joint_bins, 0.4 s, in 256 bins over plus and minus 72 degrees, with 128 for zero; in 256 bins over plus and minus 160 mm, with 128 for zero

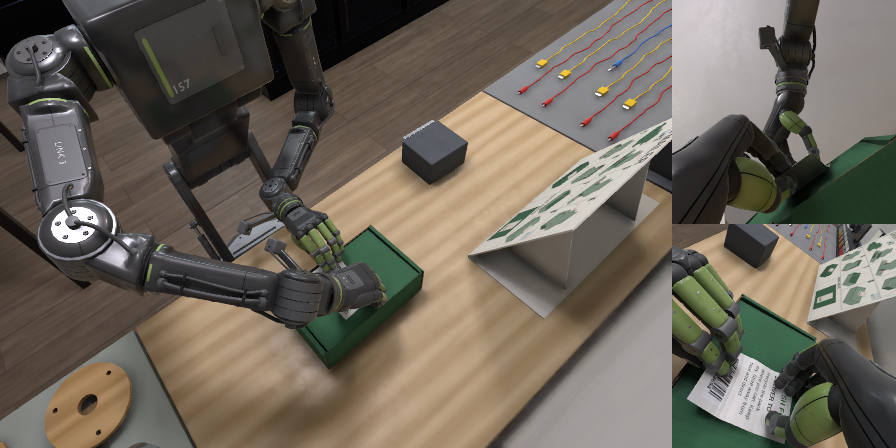R joints 78 17 -100 62 122 -51 -57, 518 2 95, -10 1 -100, 3 100 0, 25, tips 15 27 124, 21 67 125, 4 66 125, -12 68 122, -27 70 109. L joints -2 9 -52 97 80 51 -83, 439 -1 106, 89 -1 -46, -46 5 -88, 0, tips 15 -40 123, 18 -51 125, 5 -50 124, -12 -46 120, -27 -49 109. Torso joints 451. Base. Camera 819 -171 807, -52 28 -81, 60 80 -10

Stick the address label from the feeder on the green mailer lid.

127 128 128 127 128 128 127 67 128 128 128 128 128 128 128 129 128 128 128 128 128 128 128 126 128 128 131 128 128 125 6 126 143 132 127 114 132 128 120 130 128 124 128 128 125 128 128 128 128 128
